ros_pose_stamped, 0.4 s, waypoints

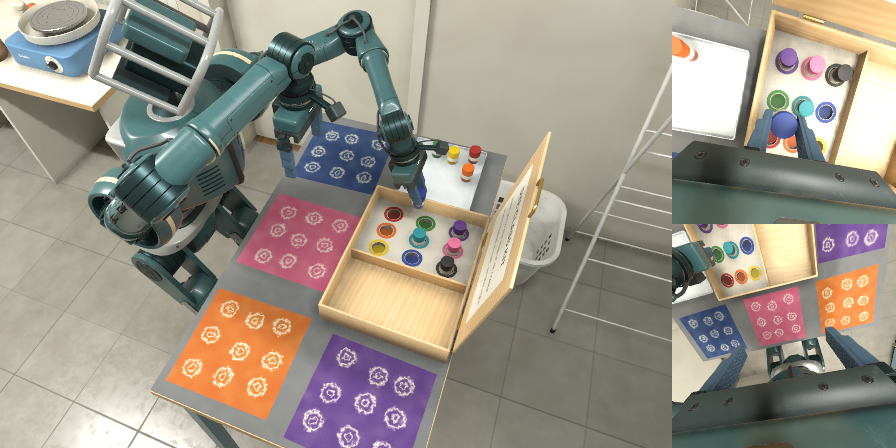R 352 -23 405, 0 0 -100, 0 -100 0, 110. L 546 168 143, 33 1 -94, 1 -100 0, 32. Base. Camera 710 -641 1091, -27 55 -79, 92 38 -5
right_pose: {position: {x: 0.3516, y: -0.0234, z: 0.4047}, orientation: {x: -1.000, y: 0.000, z: 0.000, w: 0.001}}
right_gripper: {position: 0.1100}
left_pose: {position: {x: 0.5459, y: 0.1682, z: 0.1425}, orientation: {x: -0.986, y: -0.003, z: -0.168, w: 0.003}}
left_gripper: {position: 0.0316}
base: {forward: 0.0000, left: 0.0000, turn_left: 0.000}

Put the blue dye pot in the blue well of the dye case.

right_pose: {position: {x: 0.3516, y: -0.0234, z: 0.4046}, orientation: {x: -1.000, y: 0.000, z: 0.000, w: 0.001}}
left_pose: {position: {x: 0.5683, y: 0.0720, z: 0.1328}, orientation: {x: -0.986, y: -0.002, z: -0.169, w: 0.002}}
left_gripper: {position: 0.0245}
base: {forward: -0.0001, left: 0.0000, turn_left: 0.000}
